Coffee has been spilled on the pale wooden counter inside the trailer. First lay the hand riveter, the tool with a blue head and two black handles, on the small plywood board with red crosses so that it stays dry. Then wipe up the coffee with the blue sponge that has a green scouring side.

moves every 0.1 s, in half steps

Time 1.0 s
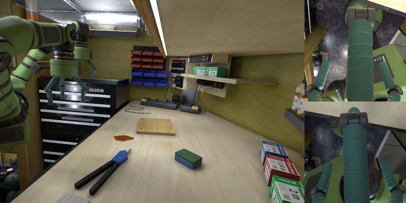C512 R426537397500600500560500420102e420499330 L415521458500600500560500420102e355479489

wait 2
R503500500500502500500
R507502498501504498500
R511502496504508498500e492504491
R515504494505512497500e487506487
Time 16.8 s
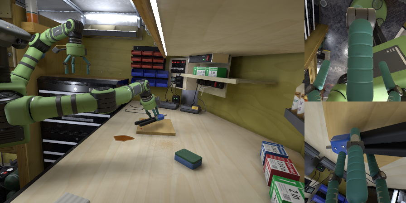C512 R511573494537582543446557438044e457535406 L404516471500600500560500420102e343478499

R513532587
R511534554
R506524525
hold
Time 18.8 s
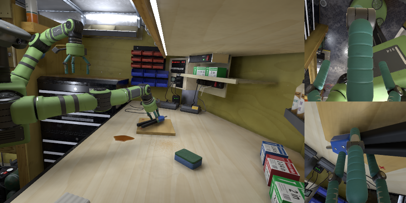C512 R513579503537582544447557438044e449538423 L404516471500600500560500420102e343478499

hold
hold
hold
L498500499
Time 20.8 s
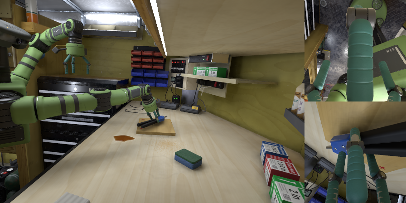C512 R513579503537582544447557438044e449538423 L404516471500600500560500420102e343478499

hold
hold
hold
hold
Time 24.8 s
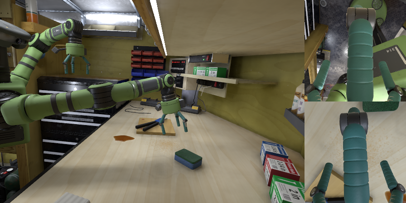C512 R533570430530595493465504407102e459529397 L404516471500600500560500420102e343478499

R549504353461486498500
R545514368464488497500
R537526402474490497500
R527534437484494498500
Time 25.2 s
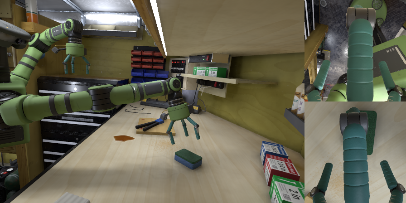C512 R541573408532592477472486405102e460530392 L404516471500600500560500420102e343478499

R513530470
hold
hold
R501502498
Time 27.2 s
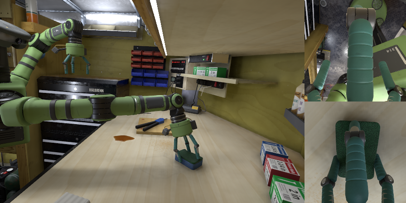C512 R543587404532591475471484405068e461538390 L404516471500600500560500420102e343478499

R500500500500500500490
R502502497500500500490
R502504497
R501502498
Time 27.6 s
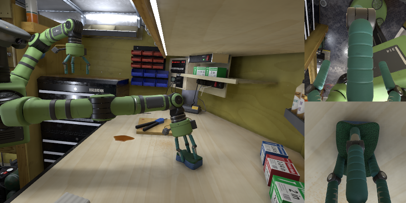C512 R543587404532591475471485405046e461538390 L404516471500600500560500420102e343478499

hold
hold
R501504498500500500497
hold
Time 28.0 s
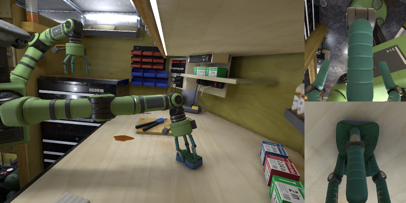C512 R543587404533591475471485405044e461537390 L404516471500600500560500420102e343478499

hold
hold
hold
R499490502
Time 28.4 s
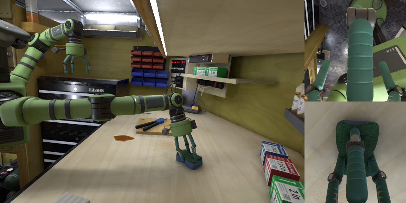C512 R543587404533591476471485405044e461537389 L404516471500600500560500420102e343478499

R492474507
R483446515499502502500
R470424525500504500500
R449420542500514500500
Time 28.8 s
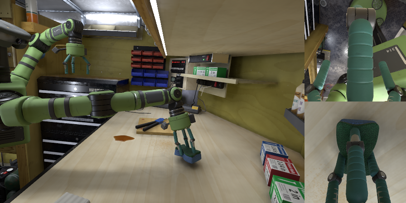C512 R541579407532591475470485406044e461534389 L404516471500600500560500420102e343478499

R429434558498526499500
R414458570497538500500
R408478578499546502500
R406492581499550502500
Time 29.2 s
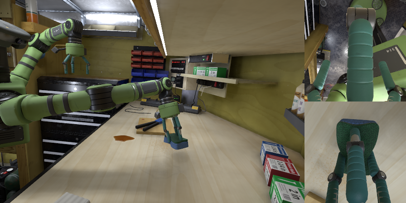C512 R528572417527591469453484413044e460529389 L404516471500600500560500420102e343478499

R405498583500550500500
R402500583500552500500
R400500582500552500500e487494559
R402500583500552500500e482492565
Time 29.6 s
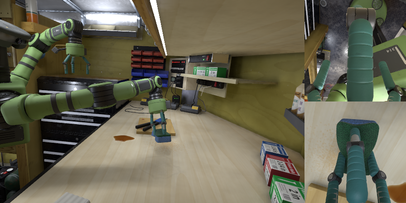C512 R516572428519591464434485426044e459529397 L404516471500600500560500420102e343478499

R402500583499552502500e476486573
R403500584500552500500e472480575
R402502583500552500500e468476574
R403506582500552500500e468486574
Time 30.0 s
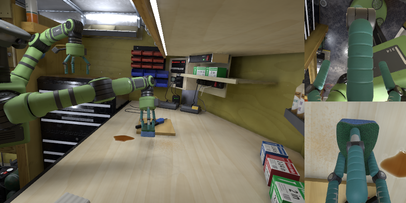C512 R501572441509591460417484446044e455526408 L404516471500600500560500420102e343478499

R408514578500548500500e467494568
R425532563500538500500e476506553
R446552546500526500500e487516533
R465564528
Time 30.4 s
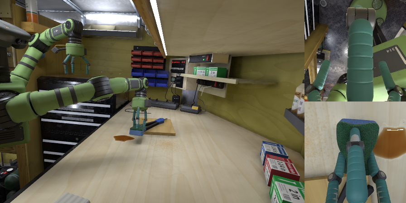C512 R488577452500591459407485467044e451526416 L404516471500600500560500420102e343478499

R478568518
R486560512
R490552510
R493534505
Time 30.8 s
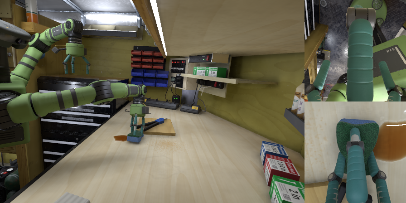C512 R486586454499591459406485468044e451530417 L404516471500600500560500420102e343478499

hold
hold
hold
hold
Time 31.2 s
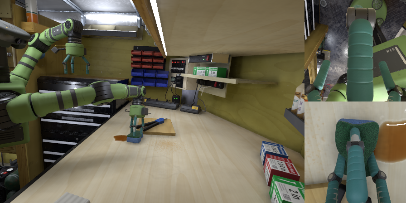C512 R485587454499591459406485468044e451530417 L404516470500600500560500420102e343478499

hold
R485504506
R470502509
R445502515
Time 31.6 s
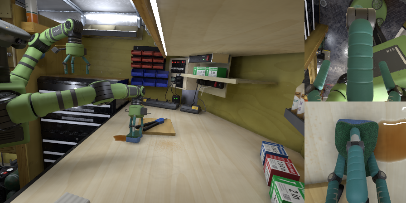C512 R484587455499591459406485468044e452530417 L404516470500600500560500420102e343478499

R425502518
R413502521
R404502522
R403502523500500503500
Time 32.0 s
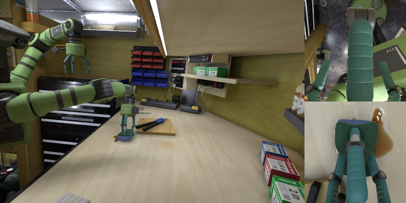C512 R473587457500591459406485468044e452528415 L404516471500600500560500420102e343478499

R403504520
R406504510
R413504498
R444502474
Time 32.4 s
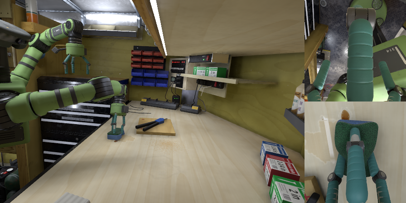C512 R458587459500591459406485468044e452526414 L404516471500600500560500420102e343478499

R483502454
R527502450
R563504455e516498464
R584504464
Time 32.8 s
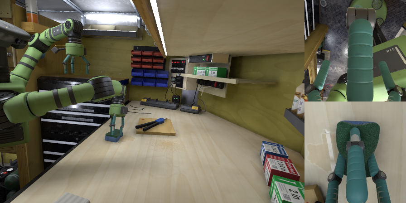C512 R460587453499591459407484468044e454525408 L403516471500600500560500420102e343478499

R596504471
R598504475
R601504475
R599504474
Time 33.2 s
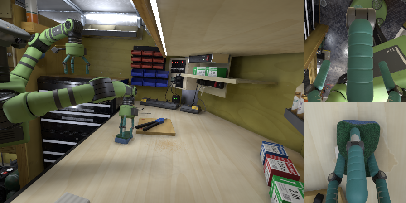C512 R474587450498591459407484468044e455526407 L403516471500600500560500420102e343478499

R599498474
R590472479
R580448482500494497500
R583442466500482497500
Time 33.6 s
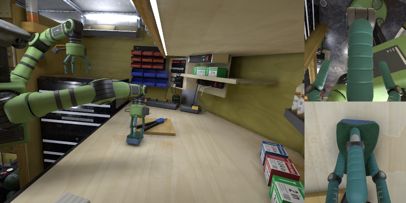C512 R488583446498591459407484467044e455527408 L404516471500600500560500420102e343478499

R590450446500468500500
R603470423500458500500
R610486411500450500500
R615496405500448500500
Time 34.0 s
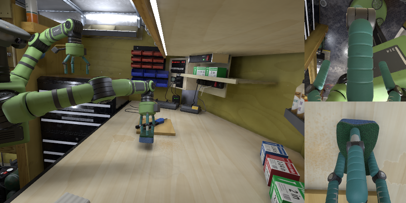C512 R500578438506591460414484451044e456525404 L403516471500600500560500420102e343478499

R615500405500446500500
R614500406500446500500
R611500407500446497500
R611502407500448497500
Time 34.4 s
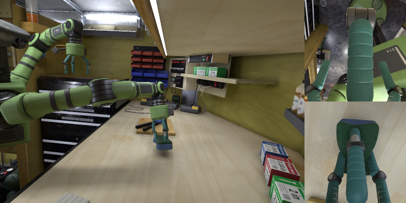C512 R517578423516591463431484430044e458526395 L404516471500600500560500420102e343478499

R608508407500450497500
R597524418500458500500
R580538433500470500500
R557546453500482500500
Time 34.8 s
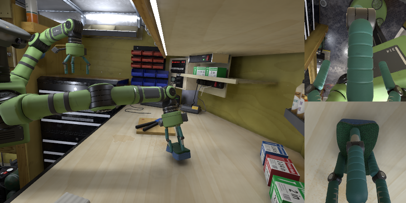C512 R534582409525591468450484415044e460530391 L404516470500600500560500420102e343478499

R536544470
R520532485
hold
hold
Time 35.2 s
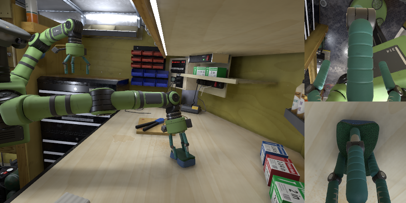C512 R537586406526591469452484414044e460533391 L404516471500600500560500420102e343478499

hold
hold
R504504498500500500540
R501504498500500500540
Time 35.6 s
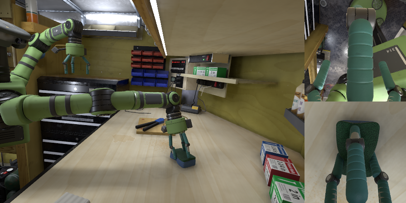C512 R537586406526591469452485414060e460534391 L404516471500600500560500420102e343478499

R501502498500500500540
R500500500500500500532
hold
hold
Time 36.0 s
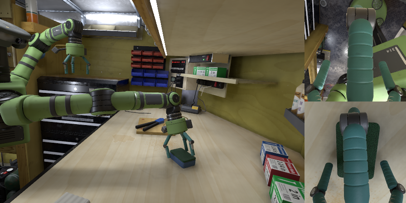C512 R537587406526591469452485414102e461534391 L404516471500600500560500420102e343478499

R499498502
R498486503
R495468506
R485438506
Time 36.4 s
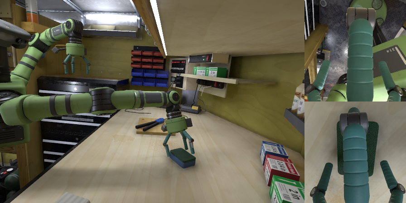C512 R537584407526591469452484414102e460533391 L404516471500600500560500420102e343478499

R471410508
R452392500
R437390493
R437408489e485436435
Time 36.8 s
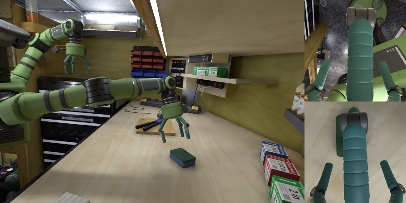C512 R532571407527591469452485414102e459524385 L404516471500600500560500420102e343478499

R447432489
R467460494499500502500
hold
hold
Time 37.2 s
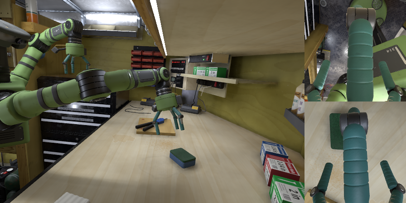C512 R525562406527591469452484413102e457518379 L404516471500600500560500420102e343478499

hold
hold
hold
hold
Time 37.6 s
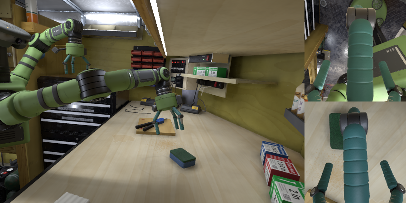C512 R525562406526591469452484414102e457518379 L404516471500600500560500420102e343478499

R500500500
hold
hold
hold
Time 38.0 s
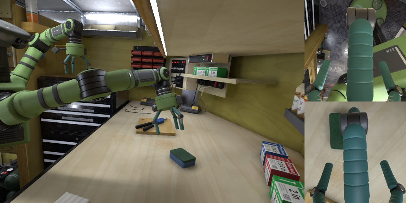C512 R525562406526591469452484414102e457518379 L404516471500600500560500420102e343478499

hold
hold
hold
hold
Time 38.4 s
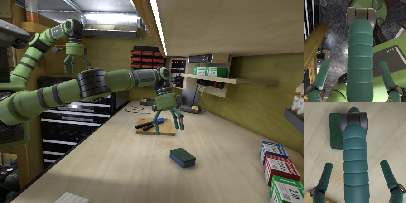C512 R525562406526591469452484414102e457518379 L404516471500600500560500420102e343478499

hold
hold
hold
hold
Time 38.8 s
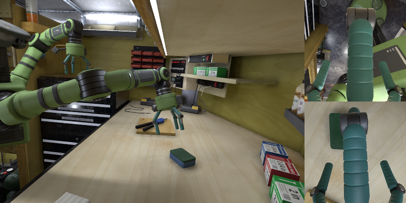C512 R525562406526591469452484414102e457518379 L404516471500600500560500420102e343478499

done
